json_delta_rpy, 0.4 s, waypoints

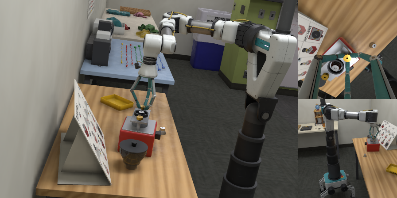R 500 -131 174, -1 0 -100, -100 4 1, 21, tips 0 -17 198, 14 9 199, -15 9 199. Base. Camera 923 1397 772, -26 -91 -33, -96 23 14

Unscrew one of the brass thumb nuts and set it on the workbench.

{"arm": {"position": {"x": 0.4, "y": -0.6, "z": 3.7}, "rotation": {"roll": 0.0, "pitch": -0.2, "yaw": 41.1}, "grip": 0.04, "thumb": {"thumb_x": 0.0, "thumb_y": 14.7, "thumb_z": -4.8}, "index": {"index_x": -18.0, "index_y": -14.7, "index_z": -8.8}, "middle": {"middle_x": 20.4, "middle_y": -12.1, "middle_z": -8.0}}, "base": {"forward": 0.1, "left": -0.1, "turn_left": 0.0}}
